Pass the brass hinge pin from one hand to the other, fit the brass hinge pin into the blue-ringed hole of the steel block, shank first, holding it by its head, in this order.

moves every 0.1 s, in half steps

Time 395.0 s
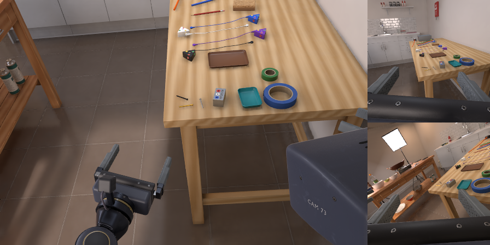C544 R582635385426507567565535568110e629633268 L467637370524507597596515475110e471640238

R500500500500500500460 L500500500500500500460
R490506513497500500460 L501506514498504501460
R474514532492498499460 L506516536494508502460
R457522551487496500500 L508526560490512503500
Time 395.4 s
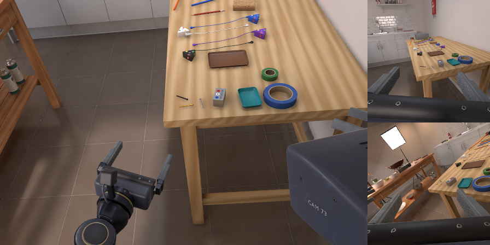C544 R578636389425510566564538567096e630630271 L468640375528510595594515471100e468637241

R445528566483496501460 L510534578488518505460
R436534576480496501460 L511540589487520506460
R434534580479498499460 L514542592485520507460
R434534578480498501460 L514540589485520507460
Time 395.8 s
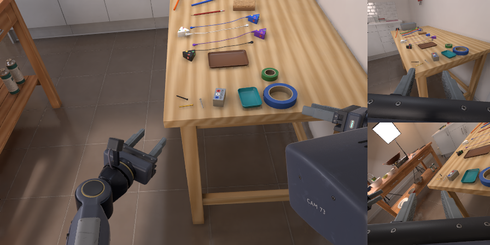C544 R564644406424520562562548562038e629620293 L470648395542522588588515455042e456626263

R434534578480496501470 L513542591487522506500
R436534576480496501500 L513542591487522506500
R434534578480496501500 L513540591488520507500
R436532576480496501500 L513538588488520507500
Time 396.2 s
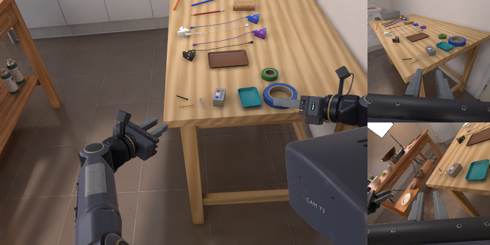C544 R549652423421529555560557556015e623613317 L473658415554533578579514440024e464613295

R434532578479496499500 L511540589485522507500
R434532578479496499500 L511542589485522507500
R433532576480496501500 L513542588487520506500
R435532575480496501500 L513540588487520506500
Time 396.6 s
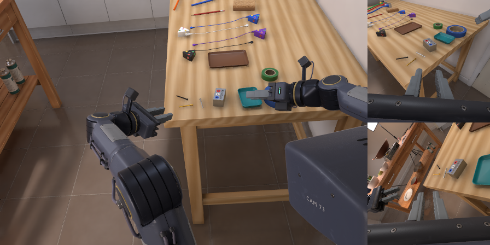C544 R533659440420537547558566548015e611614341 L475667435564544563567510426024e477615331

R436530573482498500500 L512540586487522506500e513566629
R436530573482498500500 L510540585487522506500
R435530575480496501500 L510538588487520506500
R438528569480496501500 L511536582489518506500
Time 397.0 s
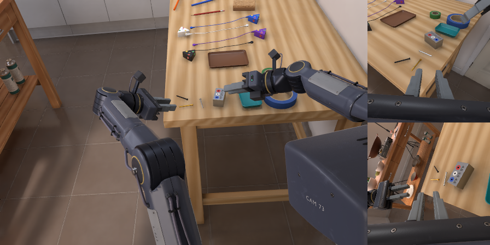C544 R519667457419544538557572539015e597621361 L477676455571553546553503415024e477632358

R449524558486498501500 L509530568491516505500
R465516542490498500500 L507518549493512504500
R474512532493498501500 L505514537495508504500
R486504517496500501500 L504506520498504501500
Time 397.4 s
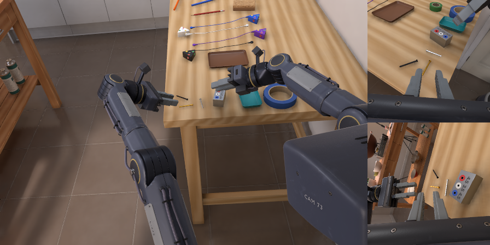C544 R511671466418547533557575534015e586630373 L478681465573558537545500411024e470653372

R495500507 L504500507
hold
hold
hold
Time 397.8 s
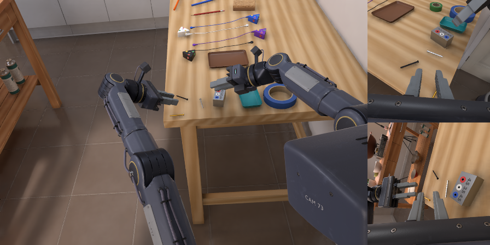C544 R511671466418547533557576533015e585631374 L478681466573558537545500411024e468657373

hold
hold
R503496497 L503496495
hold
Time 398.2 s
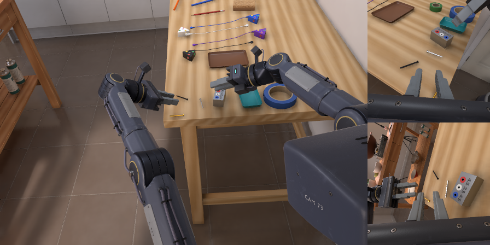C544 R511670466418547533557576533015e585631374 L478681465573557537545500411024e469656373

hold
hold
L497506487500508500500
L492512475500514500500
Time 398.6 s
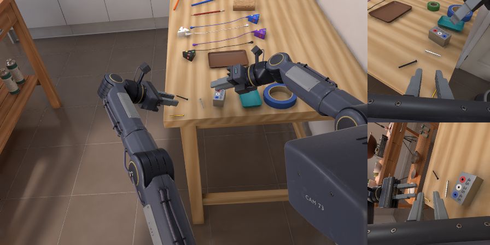C544 R511670466418547533557576533015e585631374 L478682464574558534542500409024e468657373

L489522468500518500500
L491528464500520500500
L494534474500516500500
L501532489500508500500
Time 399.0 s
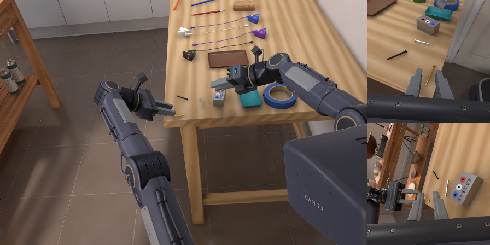C544 R511670466418547533557576533015e585631374 L476688459578557525531500405024e466660374

L503526497
L503516500
L503508500
hold
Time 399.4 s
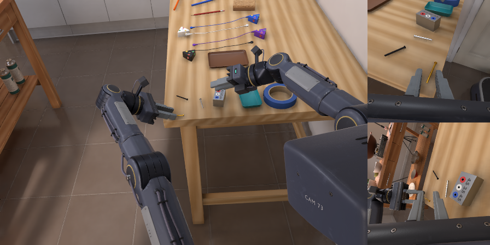C544 R511670466418547533557576533015e585631374 L476691459578557525530500405024e466661374

L502500496
hold
hold
L502500496500500500476
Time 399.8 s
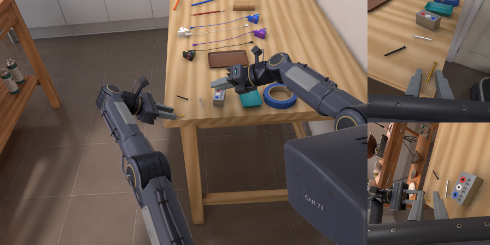C544 R511670466418547533557576533015e585631374 L476691459578557525530500405024e466661374

hold
hold
L502500499
hold
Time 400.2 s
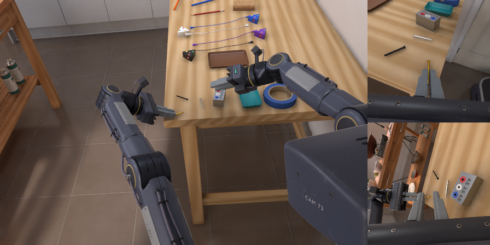C544 R511670466418547533557576533015e585631374 L476691459578557525530500405003e466660374

hold
L503496497
R500496497495502504500 L506474498502498499500
R500490497492506509500 L513446500503496495500
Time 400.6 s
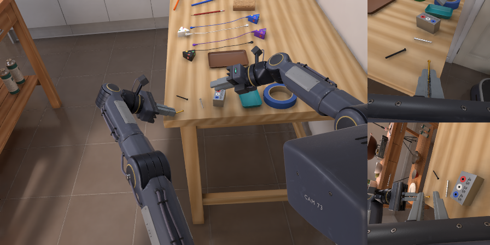C544 R511670466418546533556577531015e585631374 L477688459578556526531500405002e466660374

R500486497489508515500 L531426503505490488500
R502484499484508518500 L549422509510482481500e541428477
R502484499481510518500 L560432513512478477500
R499482498483510517500 L561454512512476477500
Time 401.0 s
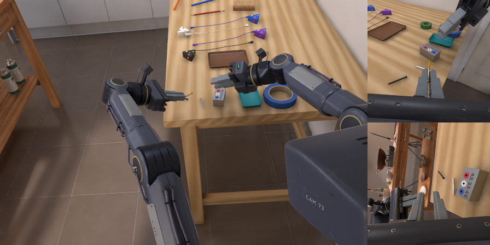C544 R511667466415540533547587517015e587631374 L487674462581542540544501410002e473646369

R499484498486510517500 L556470511511478478500
R502488499487508513500 L549474509509482480500
R502492499490506510500e494500499 L535480508507486486500
R499492498494504508500e489500499 L521486503505490491500
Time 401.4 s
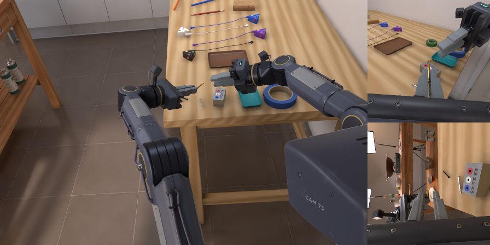C544 R511665467413535535539592507015e588630373 L496669464580529553555500416002e479636362

Re492500499 L510492500
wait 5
R500498497
hold
hold
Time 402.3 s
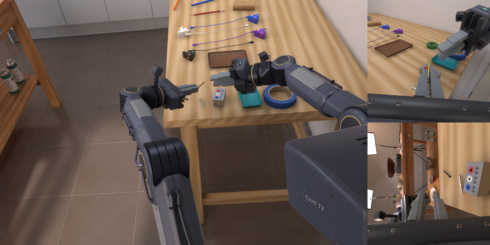C544 R510665466413534535539592506015e587630373 L497669464580528554556500417002e479635361

R494500499
R487502503
R479506507e471512509
R475508508e460512507
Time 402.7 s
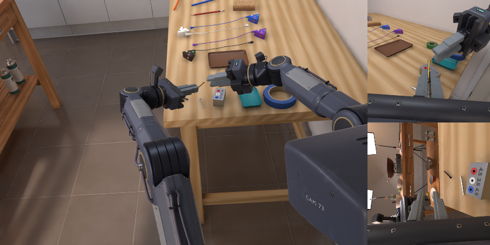C544 R507666468413534535539592506015e584631374 L497669464580528554556500417002e479635361

R477506506e461514506
R481504505e468514505
R487502503e475510505
R491500502e480508504
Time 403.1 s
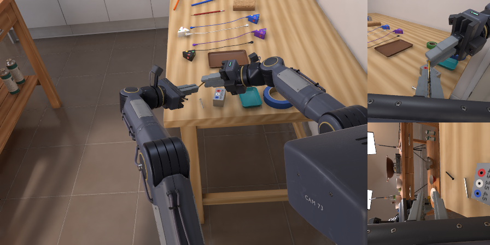C544 R503667469413534535539592506015e577633374 L497669464580528554556500417002e480635361

R497500500
R499500498
hold
R502498499500500500484
hold
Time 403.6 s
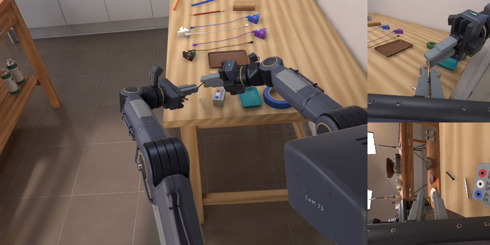C544 R503667469413534535539592506014e576633374 L497669464580527554556500417002e479635361

hold
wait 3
L502498499500500500513
hold
hold
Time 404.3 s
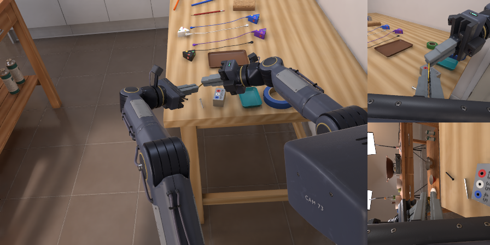C544 R503667469413534535539592506005e576634374 L497669464580528554556500417003e480635361

R500498497
hold
hold
R507496502503500497500 L499498496
R516492507508496494500 L492496491
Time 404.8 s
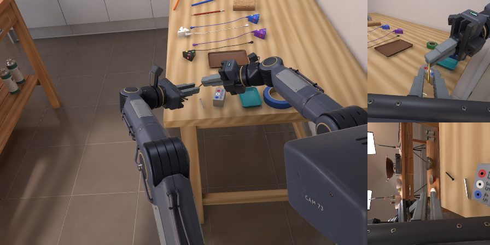C544 R503667470413535535539592507005e576633374 L497669464580528554556500417015e479635361

R519492508514494489500 L489494486498498501500
R514498501519490482500 L487496485497496503500
R510500497523488478500 L493498485498494504500
R509502498525488477500 L502502490497494505500
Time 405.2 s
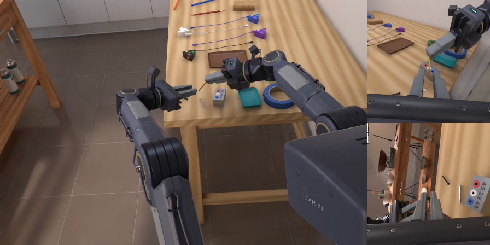C544 R506666471415541534549584521005e575634375 L495668461578529555558500419015e479632359

R509500498528488477500 L508504494495492507500
R507500496527488476500 L511508494495492507500
R509500498525490477500 L511506494495494507500
R509500498525490477500 L512506495495494507500
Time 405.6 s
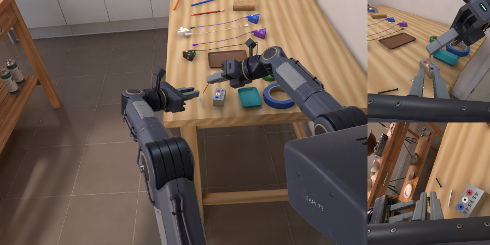C544 R508667471420548536560568542005e574633373 L496670460573535558562500422015e482629356

R509500498527488476500 L512506495495492507500
R509498498525488477500 L512506495495492504500
R509500498525488477500 L512506495495492504500
R510500500525488477500 L509506495495492507500
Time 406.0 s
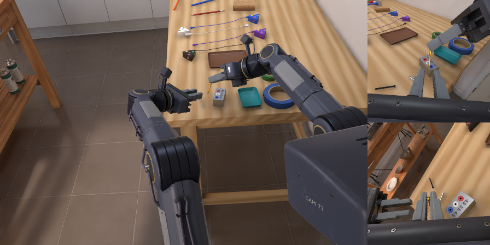C544 R509667471426555539566547559005e573632372 L499672460568540561567499426015e486626353

R509500498525488477500 L511504494495494507500e522494495
R509500498527488476500 L512506495495494507500
R508500501527488476500 L512508495495492507500
R508498501525488477500 L511506494497492505500
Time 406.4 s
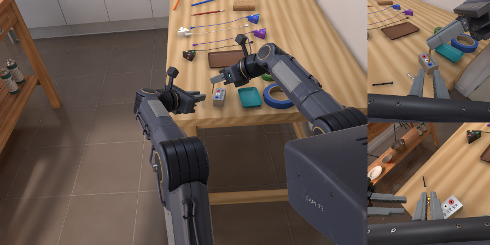C544 R511668471433559544566521572005e572630369 L501673459563546563571500429015e490625351

R509500498523490478500 L511504494497494505500
R509506498520492481500 L509504495495494504500
R506516498515494487500 L507504496497496503500
R502526499508496494500 L504504499497496503500
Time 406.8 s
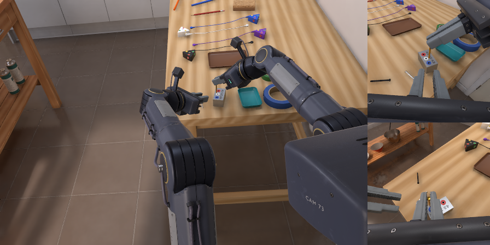C544 R513669471438561549562501578005e571628367 L503674458559549564574500432015e493623349

R502522499
L503498497
R500500497
hold
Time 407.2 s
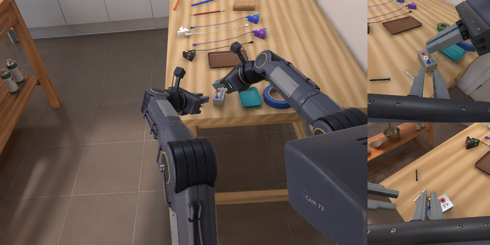C544 R513672471438561549562500579005e571629367 L503675458558550564574500433015e493623349

hold
R500500497
R500502497
R499502496
R500502497
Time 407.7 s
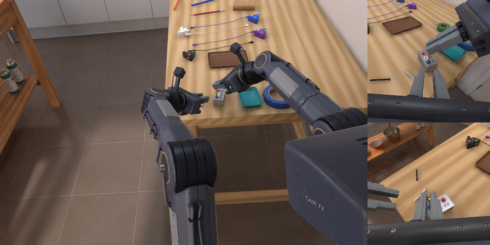C544 R513673471438561549562500579005e571629367 L503675458558550564574500433015e493623349

R500504497
R500506497
R500508497
R502510499498500501500
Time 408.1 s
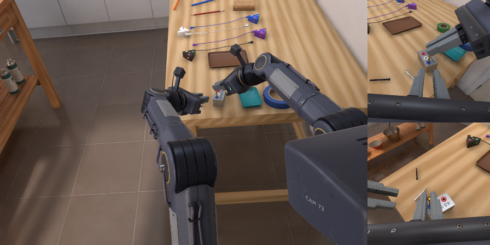C544 R513675471438561549562500579005e571628367 L503675458558550564574500433015e493623349

R502510499497500503500
R502510499
R502510499498500501500
R502508499
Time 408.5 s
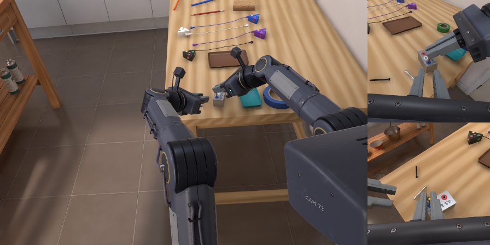C544 R513677471437561548562502579005e572629368 L503675458558550564574500433015e493623349

R502508499
R502510499
R502510499
R500508497
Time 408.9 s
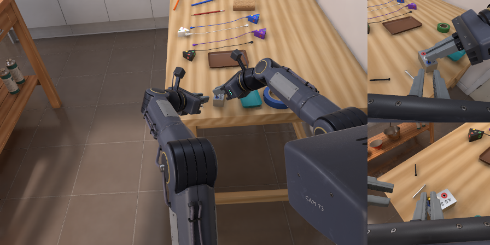C544 R513680471437561548562502579005e572630369 L503675458558550564574500433015e493623349

R500508497
R500508497
R502498499
hold
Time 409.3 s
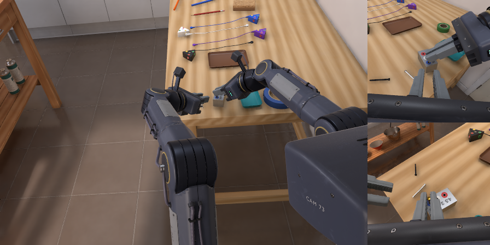C544 R513680471437561548562502579005e572629369 L503675458558550564574500433015e493623349

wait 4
R499498498500500500517
hold
hold
hold
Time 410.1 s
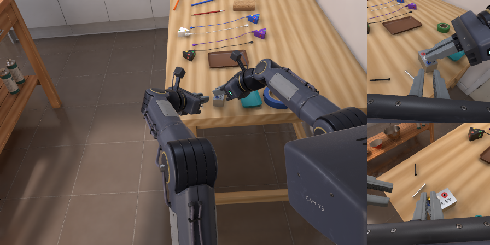C544 R513680471437562547562503579005e572630369 L503675458558550564574500433015e493623349

hold
hold
R505494496500500500522 L500496497500500500528
R515482487 L495492491
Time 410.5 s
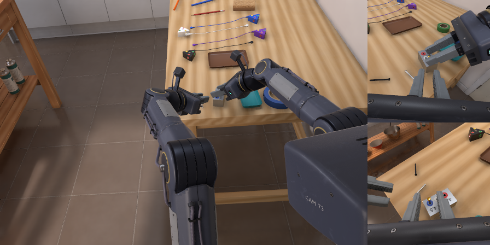C544 R513680471437562547562503579036e572630369 L503675458558550564574499433015e493623349

R526464478 L490484485
R539446468 L485476481
R545438463 L482474478
R543440464 L482476478
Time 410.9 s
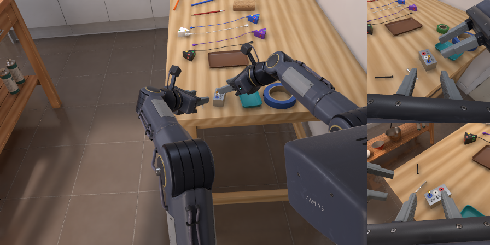C544 R520670465437561548562502579044e578623362 L500671455558550564574499433043e492621346

R538450471 L485478481
R528464477 L490486488
R517476486 L495490491
L498494494
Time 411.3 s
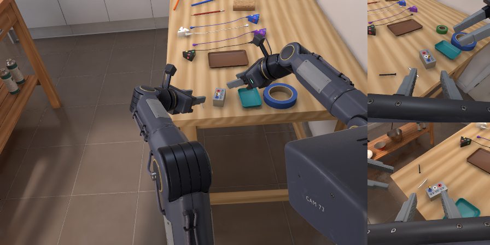C544 R527661460437561548562503579044e582619356 L498667452558550564574500433043e490619343

R503496497
hold
hold
hold
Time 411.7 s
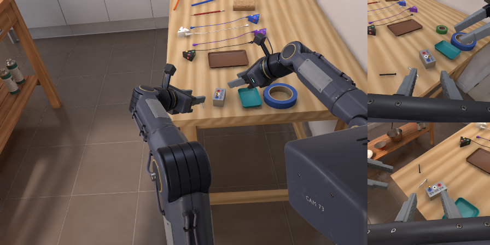C544 R527661460437562547562503579044e582619356 L497667452558550564574499433043e490619343

hold
hold
hold
hold
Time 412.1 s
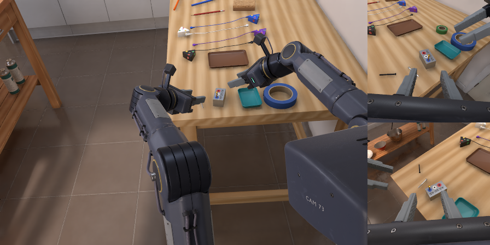C544 R527661460437562547562503579044e582619356 L498667452558550564574499433043e490619343

hold
hold
hold
hold
hold
R500498497
done
